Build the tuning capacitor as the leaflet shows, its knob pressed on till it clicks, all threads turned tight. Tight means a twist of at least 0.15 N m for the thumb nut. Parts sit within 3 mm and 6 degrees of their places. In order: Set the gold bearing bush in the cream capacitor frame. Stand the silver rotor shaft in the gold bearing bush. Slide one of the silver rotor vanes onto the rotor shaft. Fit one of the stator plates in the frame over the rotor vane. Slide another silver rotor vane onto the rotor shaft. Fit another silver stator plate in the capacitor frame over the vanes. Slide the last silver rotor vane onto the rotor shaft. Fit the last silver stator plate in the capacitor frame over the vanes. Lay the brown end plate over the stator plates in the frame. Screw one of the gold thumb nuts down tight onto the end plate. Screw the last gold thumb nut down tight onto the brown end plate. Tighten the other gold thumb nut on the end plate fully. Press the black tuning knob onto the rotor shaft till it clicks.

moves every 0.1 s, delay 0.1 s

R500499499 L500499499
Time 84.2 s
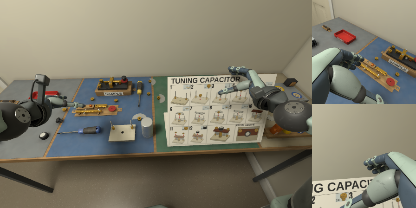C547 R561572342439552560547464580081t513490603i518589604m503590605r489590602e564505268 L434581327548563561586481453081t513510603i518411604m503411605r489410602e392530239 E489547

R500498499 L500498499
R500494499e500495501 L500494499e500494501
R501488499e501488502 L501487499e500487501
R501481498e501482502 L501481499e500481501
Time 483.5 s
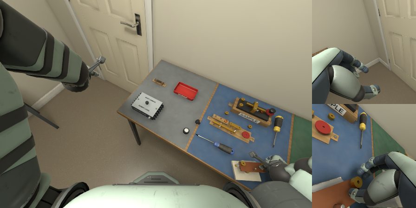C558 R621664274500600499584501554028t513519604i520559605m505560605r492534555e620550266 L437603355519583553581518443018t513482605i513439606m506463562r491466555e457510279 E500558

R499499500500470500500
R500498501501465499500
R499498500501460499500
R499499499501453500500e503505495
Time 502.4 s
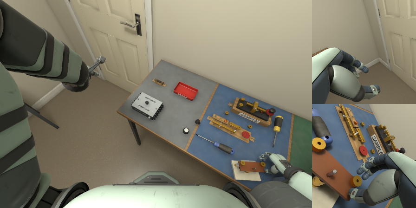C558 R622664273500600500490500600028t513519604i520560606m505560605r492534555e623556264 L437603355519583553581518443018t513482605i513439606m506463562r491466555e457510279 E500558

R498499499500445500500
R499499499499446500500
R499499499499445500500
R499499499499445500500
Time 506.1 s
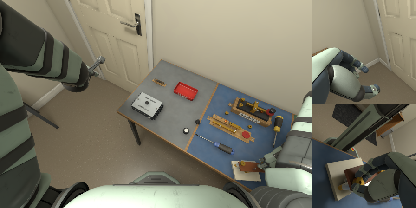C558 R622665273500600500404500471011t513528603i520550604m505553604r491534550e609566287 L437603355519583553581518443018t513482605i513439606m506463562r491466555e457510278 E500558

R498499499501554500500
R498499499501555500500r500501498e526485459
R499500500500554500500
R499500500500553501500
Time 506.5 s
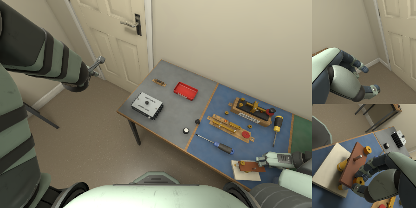C558 R621665273500600500412500548011t513529603i520551604m505553605r491535547e620560272 L437603355519583553581518443018t513482605i513439606m506463562r491466555e457510279 E500558

R499500500501553500500
R499501500501554500500
R500501500500554500500
R500501500500554500500
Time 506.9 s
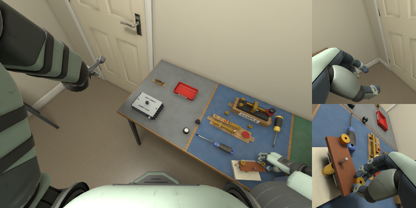C558 R621665274499600500470500595011t513529603i520551604m505553604r491535547e623557264 L437603355519583553581518443018t513482605i513439606m506463562r491466555e457510279 E500558

R500502499500554500500
R501502499500554500500
R501502499500552499500
R501502499500543499500
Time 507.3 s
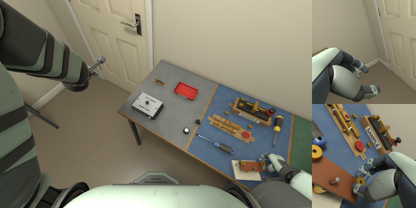C558 R621666274499600501545500589011t513529603i520550604m505553604r491535547e624556261 L438603355519583553581518443018t513482605i513439606m506463562r491466555e458510279 E500558

R501502498499534500500
R501503498499530500500e495491509
R501503498499527500500
R501502497499523500500
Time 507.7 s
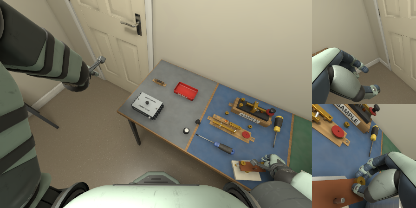C558 R621666274499600501580500560011t513529603i520550604m505554604r491535547e623553264 L438603355519583553581518443018t513482605i513439606m506463562r491466555e458510279 E500558

R501502497499520500500e493495513
R501502497499518500500e494501514
R501502497499518500500e494508517
R502502497499518500500t503517494m500490496r500501500e495515516
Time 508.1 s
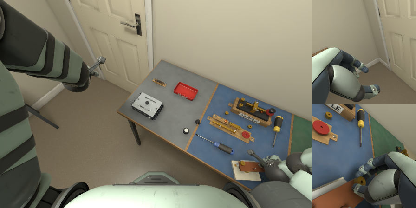C558 R621666274499600501593500536011t512529603i520550604m505554604r491535547e620552269 L437603355519583553581518443018t513482605i513439606m506463562r491466555e458510279 E500558

R502502497499521500500
R502502497499528500500e491517523
R502501497498533500500
R501502497498539500500
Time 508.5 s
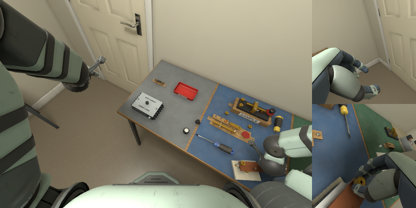C558 R621666275499600501600501500011t512528604i520550604m506554604r491536547e616557277 L437603355519583553581518443018t513482605i513439606m506463562r491466555e458510279 E500558

R501502497499546500500t504518493
R501502496499552500500e497503506
R500502496499555501500e503505497
R499502496499548501500
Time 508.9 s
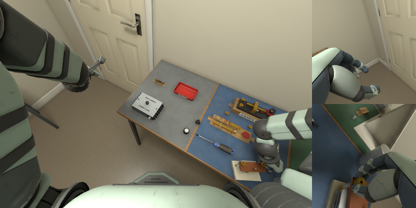C558 R622666274500600501577501436011t512528604i520549604m506554604r491536547e615558279 L437603355519583553581518443018t513482605i513439606m506463562r491466555e458510278 E500558

R499501496499527501500
R498501496499510501500t506518493i499495499
hold
hold
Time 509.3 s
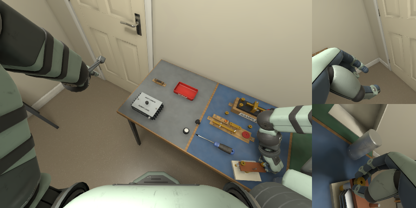C558 R622666274500600501559501419011t511528604i520549604m506554604r491536547e616558278 L437603355519583553581518443018t513482605i513439606m506463562r491466555e457510278 E500558

R498499497499500500500t504512496i499497499m499493498
R499497497499499500500t500502500i500499500m500499500
R499495497499497500500t499499500i500500499m501500500
R498495498499493500500m500500499
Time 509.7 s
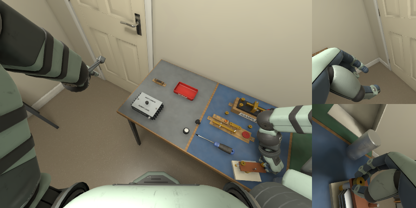C558 R621665274500600501561500421014t511526604i521550605m506555605r491536547e615558278 L437603355519583553581518443018t513482605i513439606m506463562r491466555e457510278 E500558

R498496499499482500500t500500499i499501499m500501499
R498497499500472500500t500500499
R499498499500466500500t500497499i500504500m500504500
R499499499500467500500t501493501i500507501m500505501r500499503e500501500
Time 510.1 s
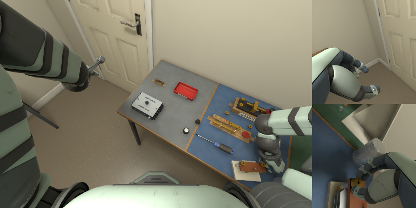C558 R622664274500600500584500446017t511525603i520552604m506557604r491536547e614556279 L437603355519583553581518443018t513482605i513439606m506463562r491466555e457510278 E500558

R499500499500479500500i500508501m500504501r500498505
R499500499500492500500t501496501i500505501m499501501r500498506
Rt501499500r500499505
hold
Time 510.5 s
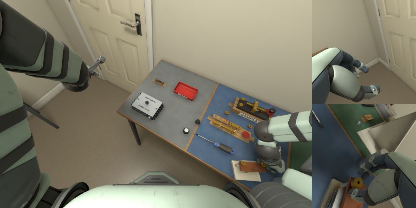C558 R621664274500600500593500463028t512519604i520559605m505560605r491534553e615557279 L437603355519583553581518443018t513482605i513439606m506463562r491466555e457510279 E500558

R499499499t501502500i500499500m500498500r500500502
R500501498
R500502497t501510498i499496499m500495498r501500500
Rt500501500i500498500m500498500r500500501
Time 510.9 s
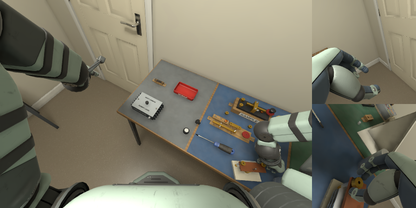C558 R622665274500600500593500463022t513523604i520558605m505557605r492534555e615557279 L437603355519583553581518443018t513482605i513439606m506463562r491466555e457510278 E500558

R499500498t501507499i499496500m500496499r500500499
Rt501515496i499493499m500493498r500500498
Rt500498501i500500501m500501501r500500501
Ri501502501m500502501
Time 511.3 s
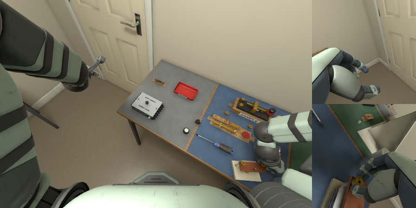C558 R621665273500600500593500463015t513527604i519554605m505554604r492534554e615557279 L437603355519583553581518443018t513482605i513439606m506463562r491466555e457510278 E500558

Rt500505499i500497499m500497499r500500501
Rt501518494i499491497m500491497r500500497
Rt502525490i498487496m499488495r500500497
R499500499
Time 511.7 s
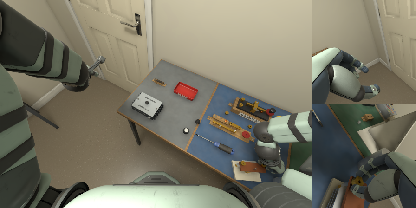C558 R621665273500600500593500463012t513527604i520552605m505552604r492534553e615557279 L437603355519583553581518443018t513482605i513439606m506463562r491466555e457510278 E500558

R499502499r500500498
R499503499m500490496r500500498
R500503499r500500498
R500503499500501500500r500500498
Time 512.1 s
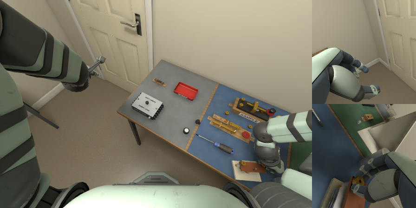C558 R622665273500600500593500463012t513528604i519552605m504552604r492534551e615558279 L437603355519583553581517443018t513482605i513439606m506463562r491466555e458510279 E500558

R500503499500508500500
R500503499500515501500r500500498
R500503499501519501500
R499502498501520501500
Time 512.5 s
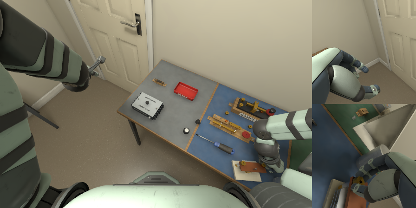C558 R622666274500600500585500448011t513528604i519551604m505552604r492534549e615558279 L437603355519583553581517443018t513482605i513439606m506463562r491466555e458510278 E500558

R498502498500520500500r500501499
R498502498500520500500
R498502498500520501500
R498502497500519501500
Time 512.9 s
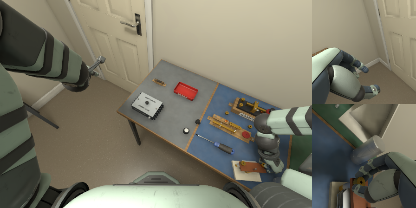C558 R622666274501600500568499427011t511528603i519549604m505553604r492535548e615558279 L437603355519583553581518443018t513482605i513439606m506463562r491466555e457510278 E500558

R498501497500513501500t505521491i499493497m500488495r500501499
hold
hold
R497499498t505517494i499496499m499490496
